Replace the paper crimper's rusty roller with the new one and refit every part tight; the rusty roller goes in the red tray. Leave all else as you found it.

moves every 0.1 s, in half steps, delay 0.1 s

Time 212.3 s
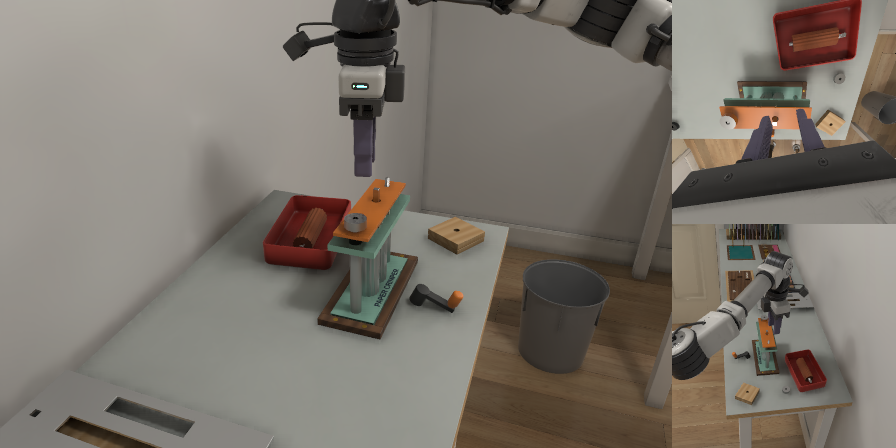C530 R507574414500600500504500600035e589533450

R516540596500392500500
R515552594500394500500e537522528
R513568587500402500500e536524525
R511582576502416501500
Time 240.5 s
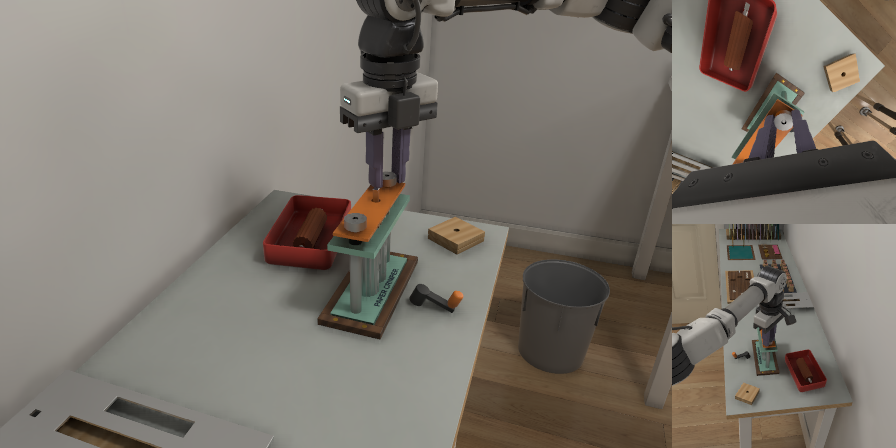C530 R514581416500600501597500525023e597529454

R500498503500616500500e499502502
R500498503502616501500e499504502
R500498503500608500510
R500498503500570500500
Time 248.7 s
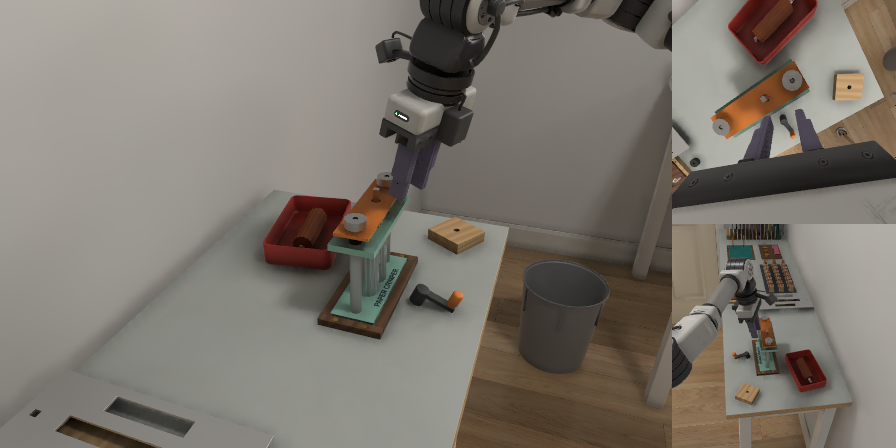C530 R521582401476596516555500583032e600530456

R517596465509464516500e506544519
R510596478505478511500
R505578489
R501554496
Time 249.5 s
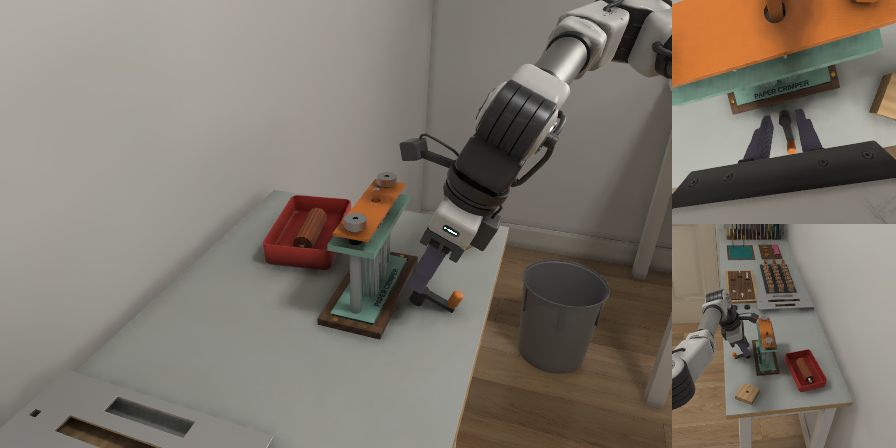C530 R524605396465593515539500592032e599540459

hold
R500500500500500500500
hold
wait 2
R500514500
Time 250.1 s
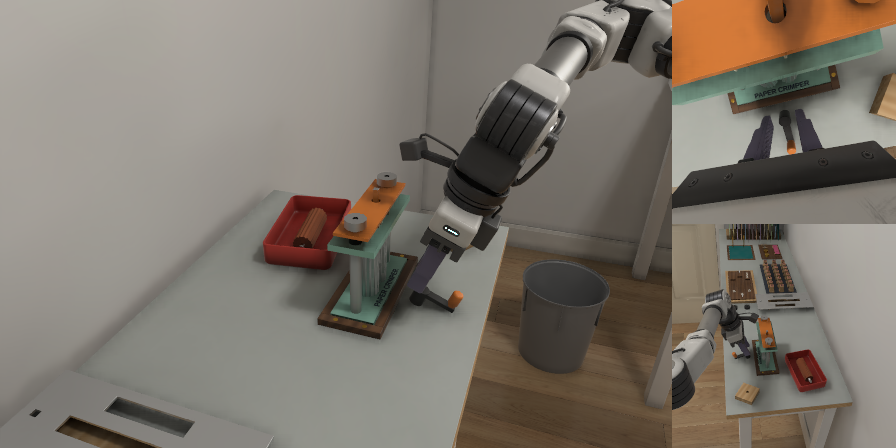C530 R524605396465593515538500592032e600540459

R500530500
R498538499
R498536499
R498522499
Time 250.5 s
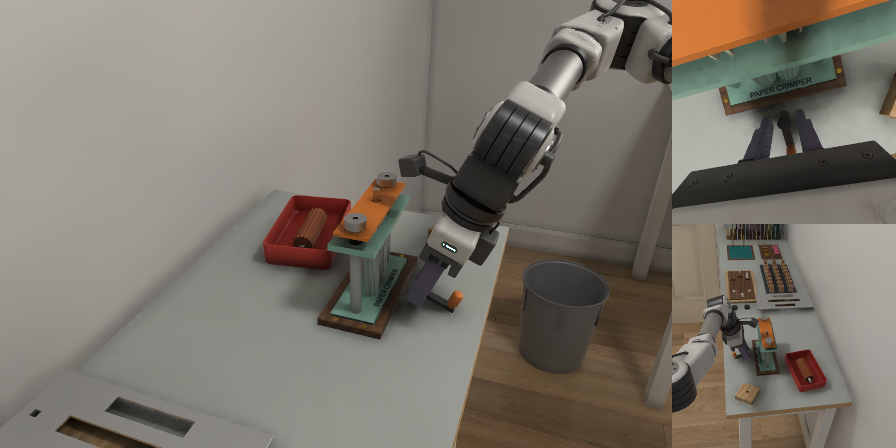C530 R524612396465593515538500592032e598543459

hold
hold
R502498501500498500468
hold
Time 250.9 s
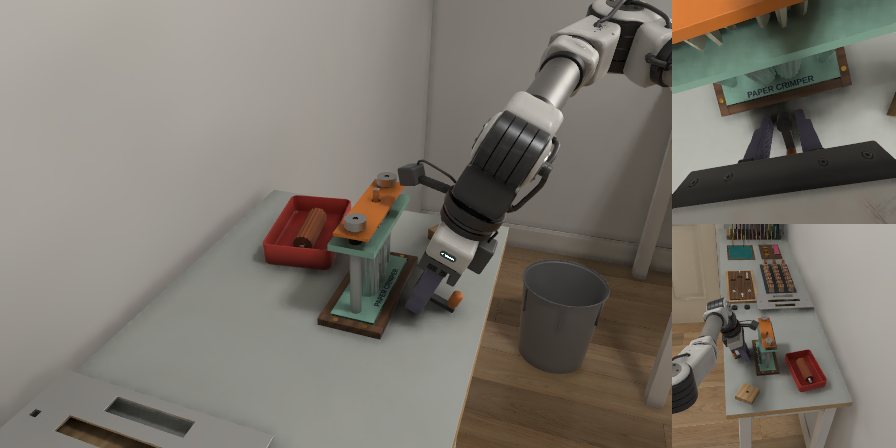C530 R524613396465593514538500593032e598544459

R500500500500500500500
hold
hold
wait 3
R500476500
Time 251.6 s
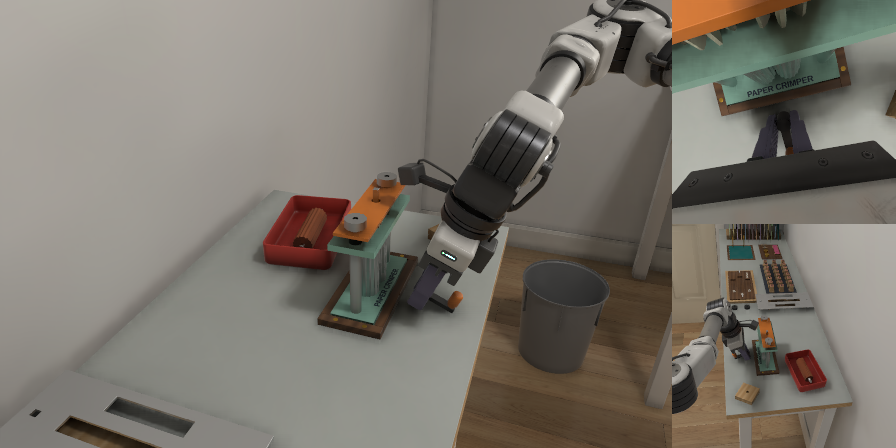C530 R524612396465593515538500593018e598544459

R499450502500496500500
R496416502500482497500
R494394505499464494500
R490390508499436492500
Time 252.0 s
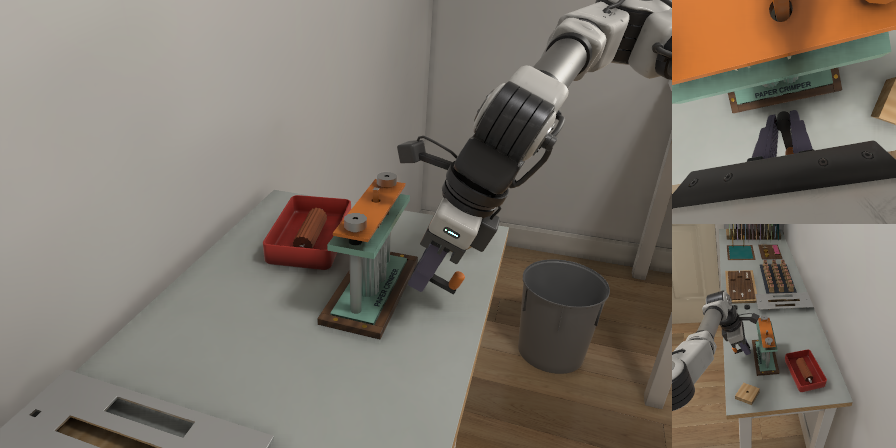C530 R524603396465593513533500595018e601539459

R488400511498412489500e527508514
R485420511499396487500e503528509
R483440510504390488500e477530498
R483458510508388489500
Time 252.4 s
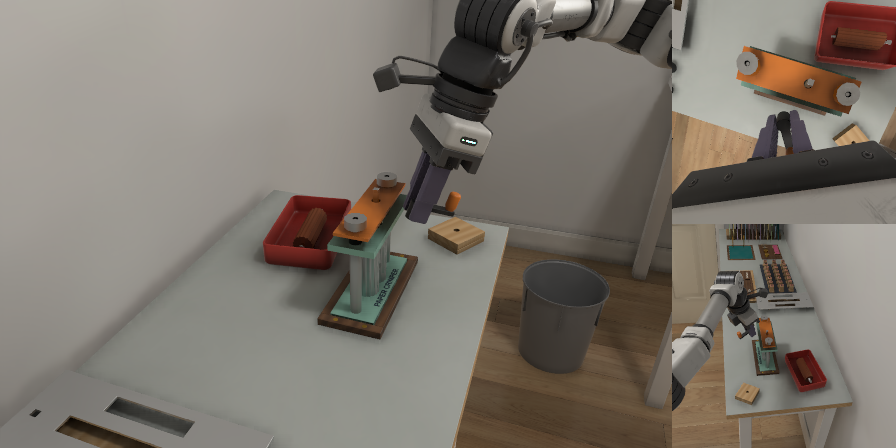C530 R521580398473596490466500594018e604541461

R484468513510386490500
R484476513511386491500
R485482511513386495500e450490470
R485488511514388498500e459472469
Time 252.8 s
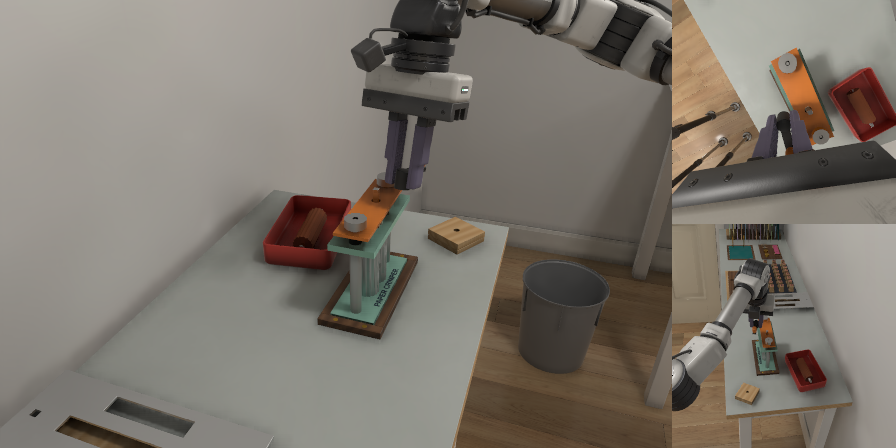C530 R517574400491598482412500548018e596543458

R484492513514388500500e469456468
R484498513515388503500e471470472
R485502511514388505500e480472476
R484506513511390508500e489480485
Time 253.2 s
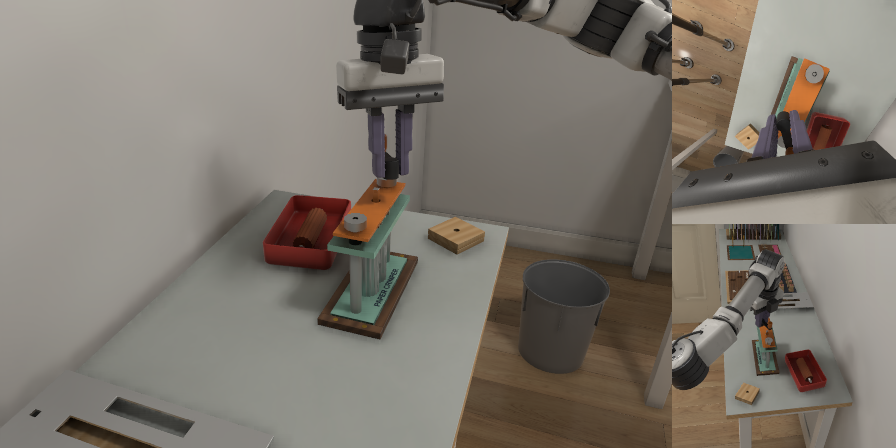C530 R514572403504600491405500469018e589536452

R484510513510394510500
R488516511507416507500
R491520506504442505500
R495514504502468504500
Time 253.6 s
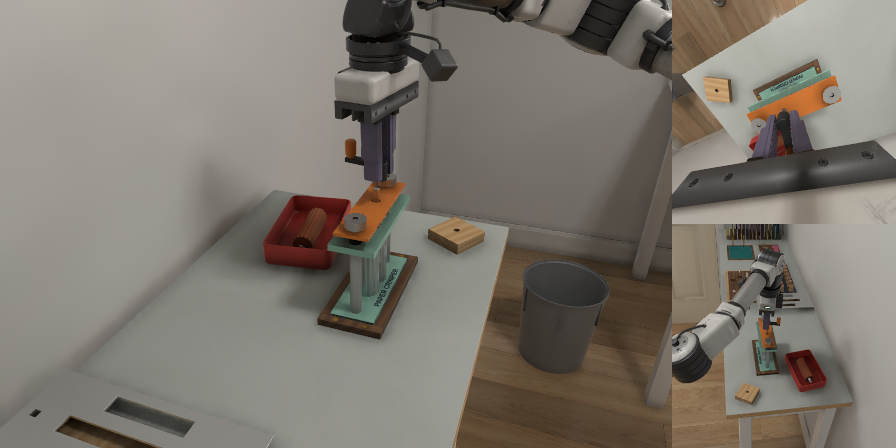C530 R511574405502600500450501413018e586536450

hold
hold
hold
hold
hold
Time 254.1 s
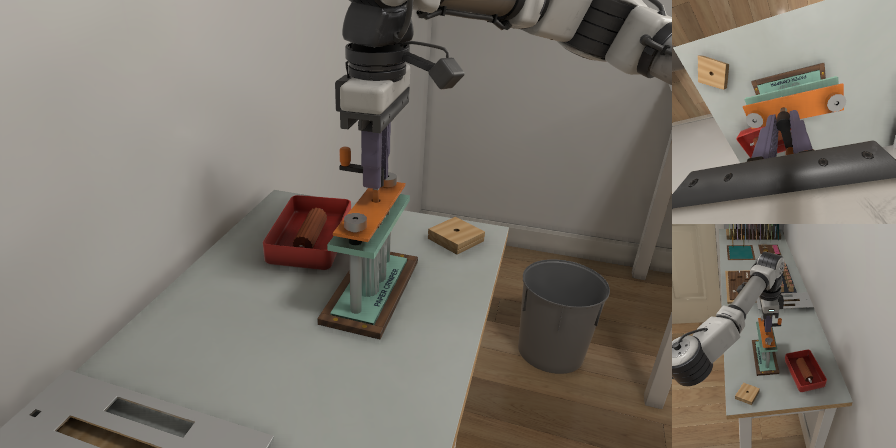C530 R510576406500600501463501407018e586537450

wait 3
R500502500
R500506500498498499500
R500510500
R500512500500498500500
R500510500
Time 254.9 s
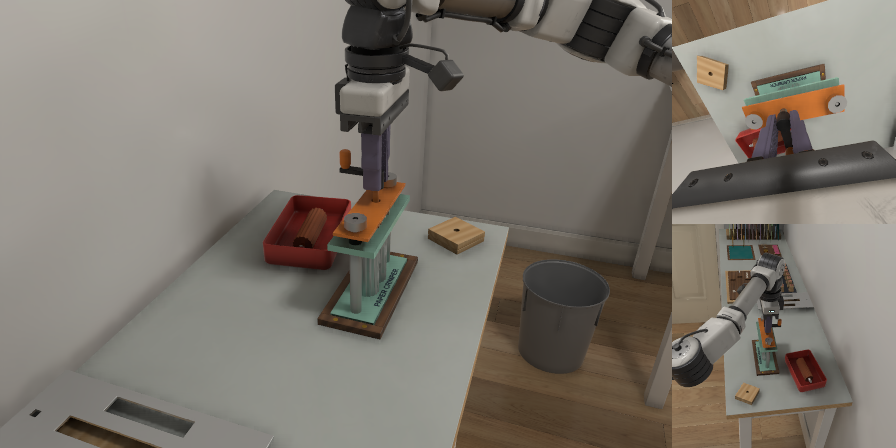C530 R510577406501600500464501407018e586538450

R500510500
R500516500
R500500500
hold
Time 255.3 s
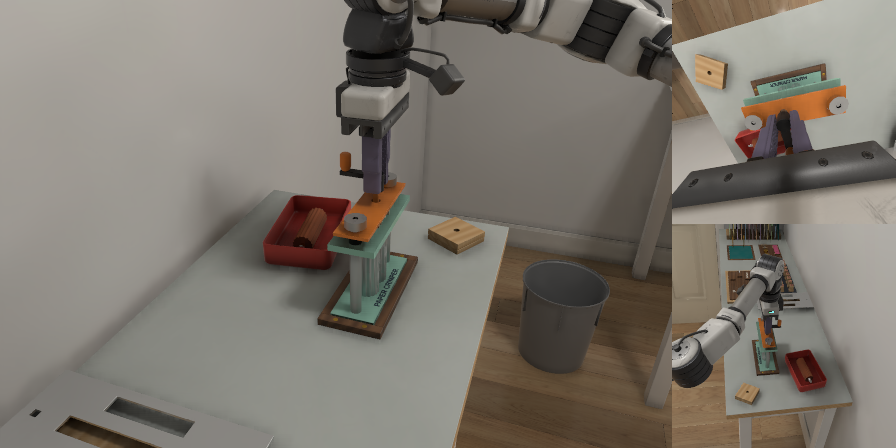C530 R510579406500600501464501407018e587538451

hold
hold
hold
hold
hold
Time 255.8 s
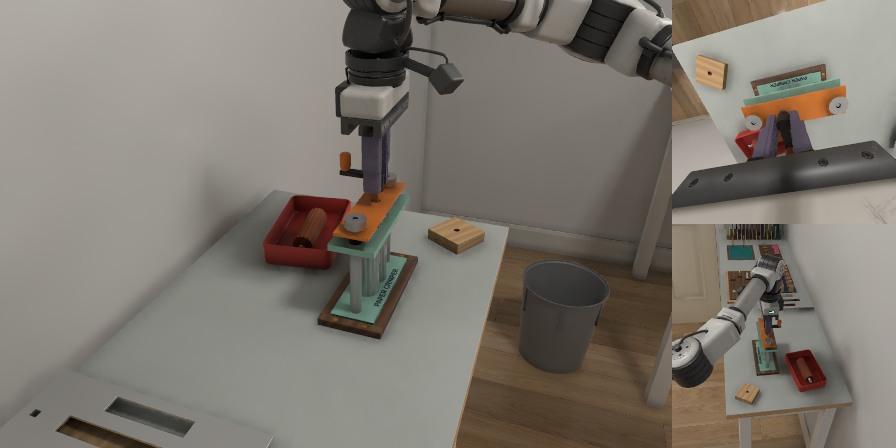C530 R510577406501600501464501407018e586538451

R499502502500494500500
R500502503500492500500
R500502500500494500500
R498500499500500500500
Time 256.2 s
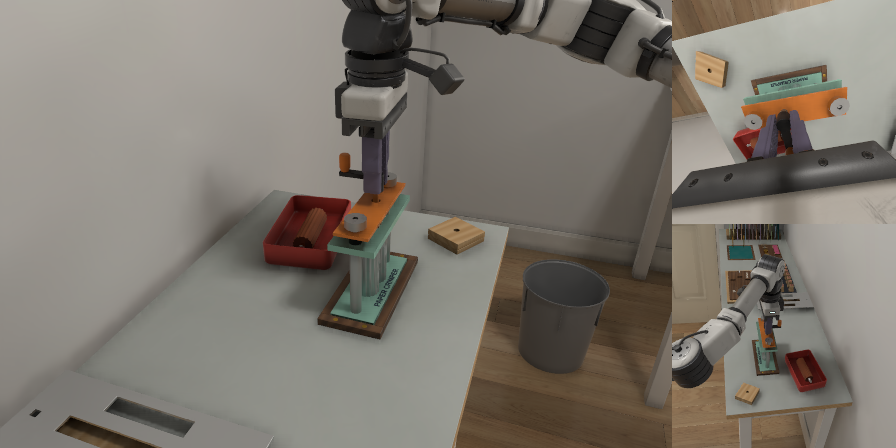C530 R510578406501600501468501405018e586538451

R500500497500510500500
R501500498500516500500
R503500500500512500500
hold
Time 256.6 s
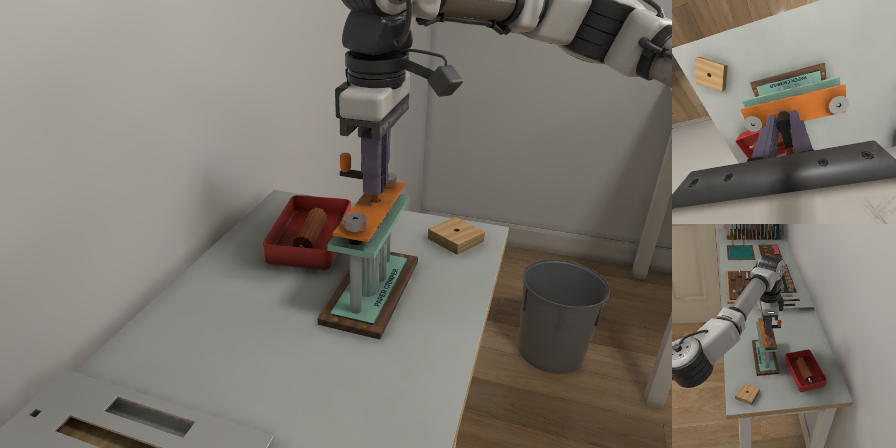C530 R510578406501600501461501408018e586538451

R500500500500496500500
R499502502500492500500
R499504502
R500508500500498500500
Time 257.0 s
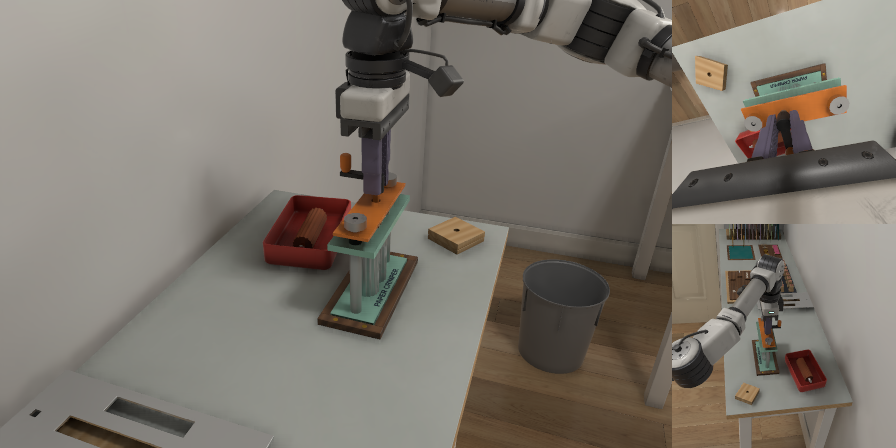C530 R510578406501600501464501407018e587538451

R500508500
R500508500
R500508500
R500508500
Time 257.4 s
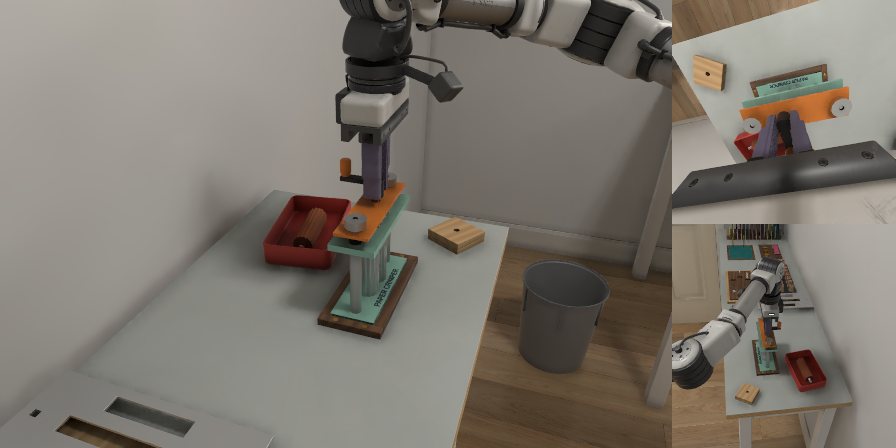C530 R510580406501600501464501407018e587539451

hold
hold
R500508500
R500516500
R500522500
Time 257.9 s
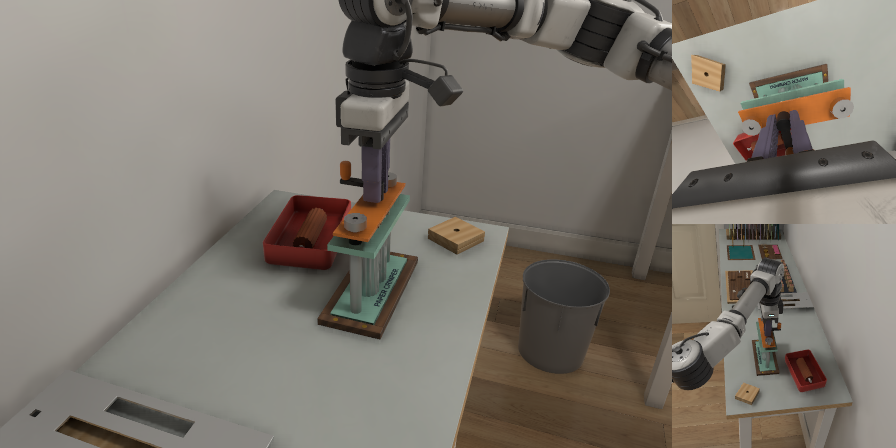C530 R510580406500600501464501407018e587540451

R500528500
R500530500
R499528502
R500520500
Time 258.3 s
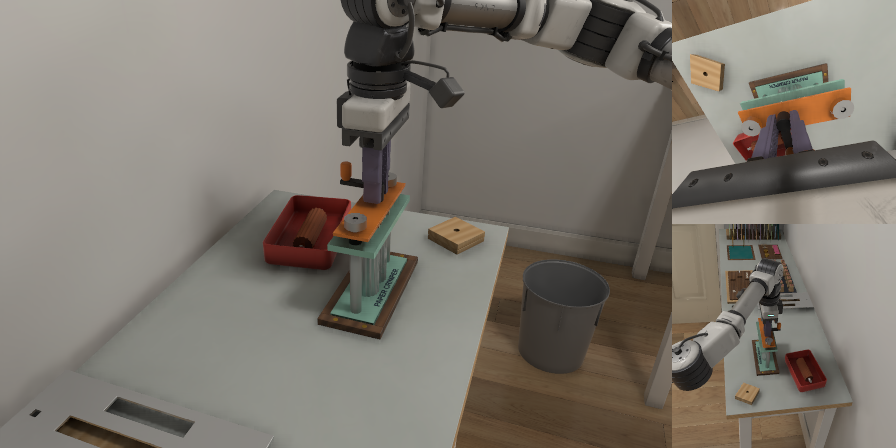C530 R510581406500600501464501407018e587540451

R500512500
R500504500
R500498500
R500496500
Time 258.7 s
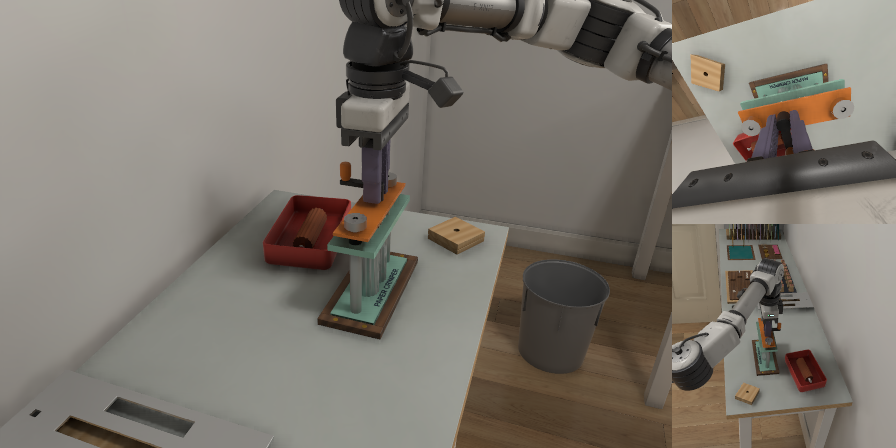C530 R510581406500600501464501407018e587540451

hold
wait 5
R500500500
R500502500500500500514
hold
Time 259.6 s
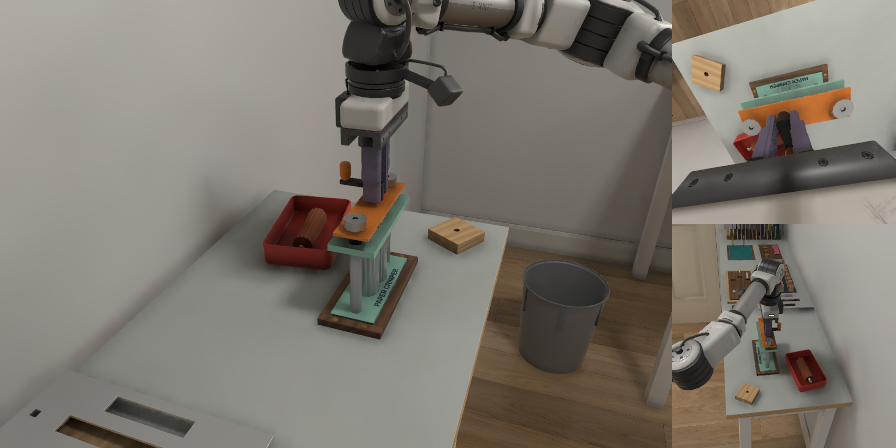C530 R510581406501600501464501407018e587540451

hold
hold
hold
hold
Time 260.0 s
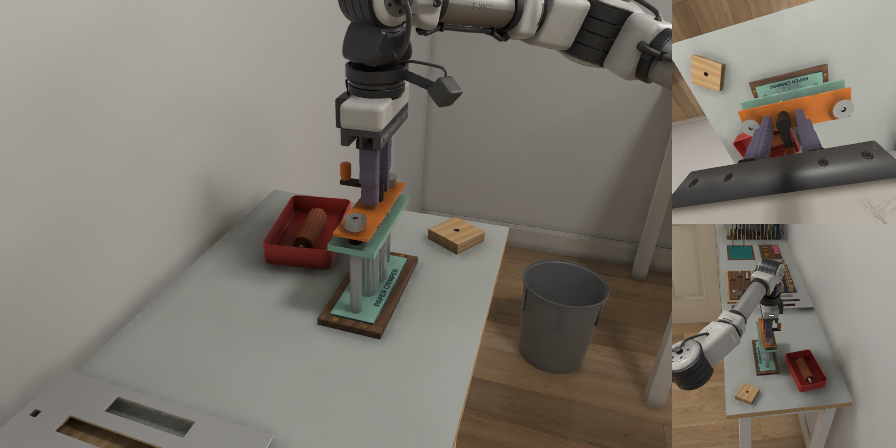C530 R510581406501600501464501407032e587540451

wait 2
R500476500500500500540
R503452500500500500540
R516430494499500502540
R536426486500500500540
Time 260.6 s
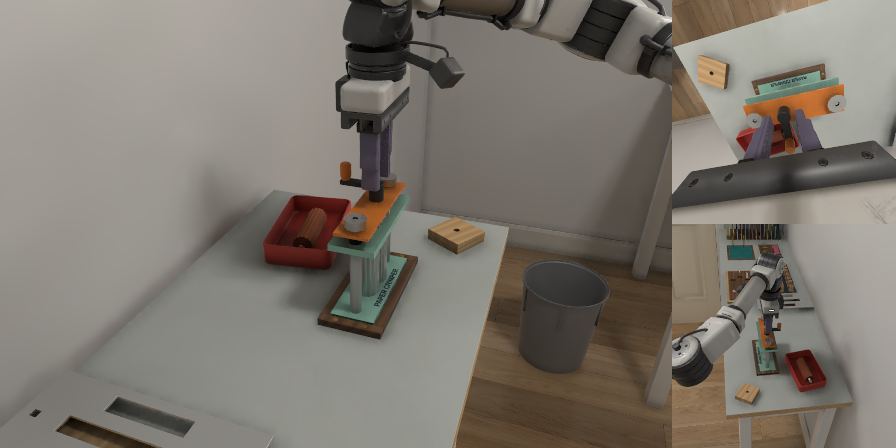C530 R511572405500600501464501407032e587535450

R566440475500500500540
R589462467500500500540
R583478468500500500540
R563486476498500499537
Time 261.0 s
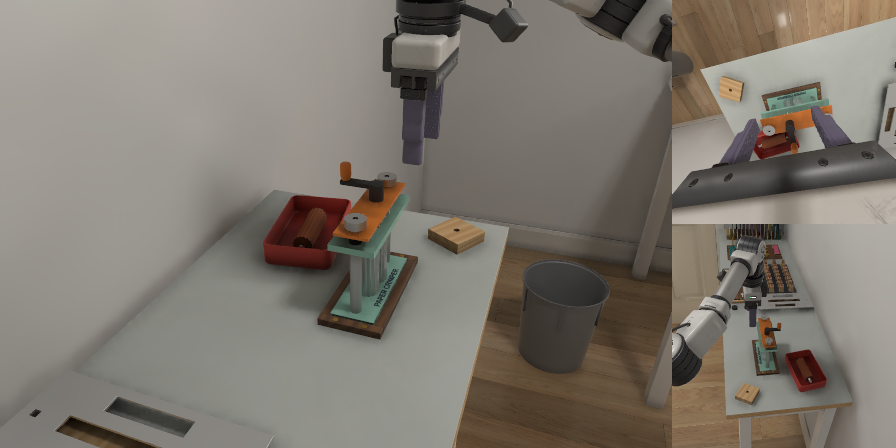C530 R525563400500600501464501407080e593531452

R534494487
hold
hold
hold
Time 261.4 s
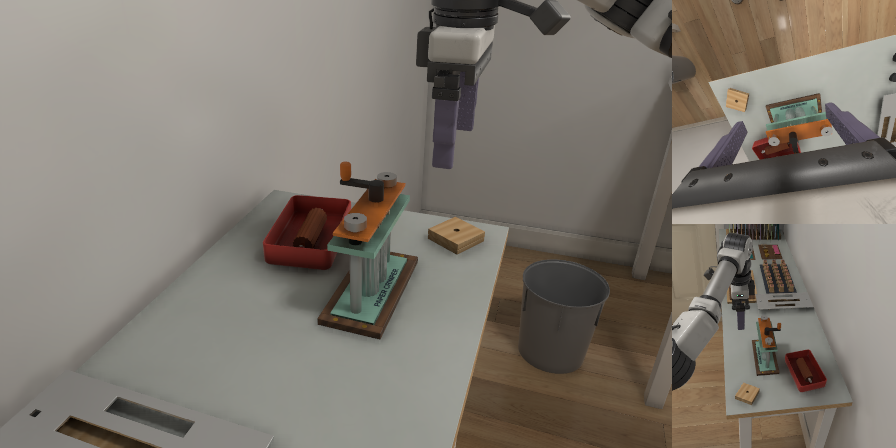C530 R531562398500600500464500407110e598530454

R500500500
hold
hold
hold
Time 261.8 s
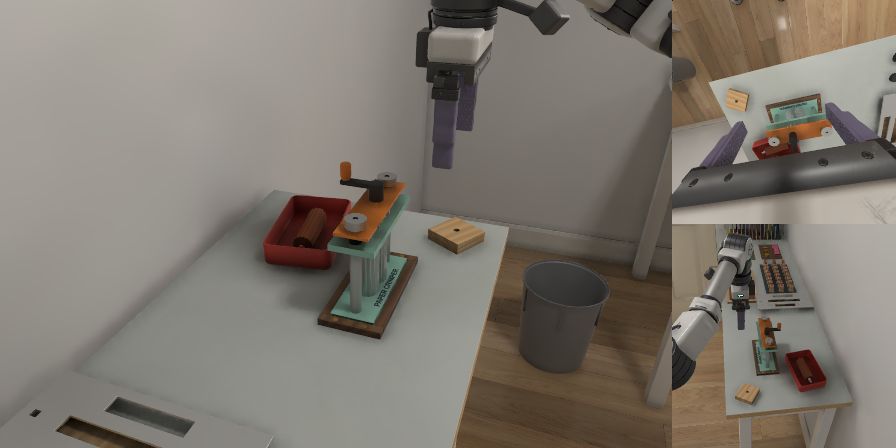C530 R531562398500600500464500407110e597530454

hold
hold
hold
hold
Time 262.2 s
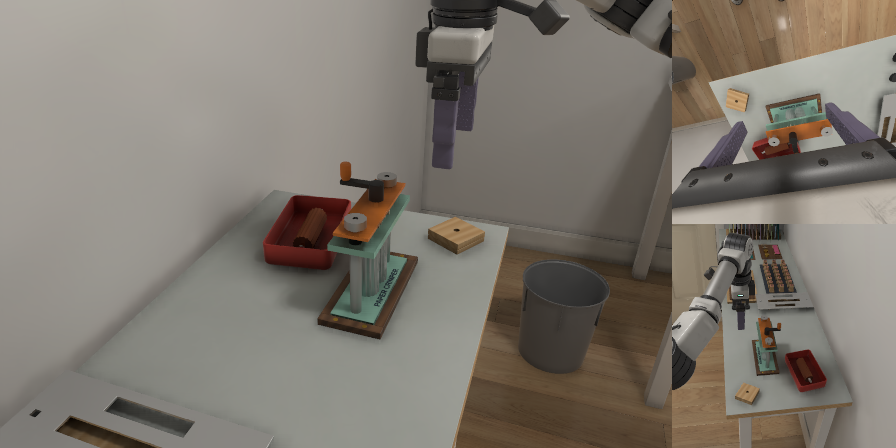C530 R531562398500600500464500407110e597530454

done
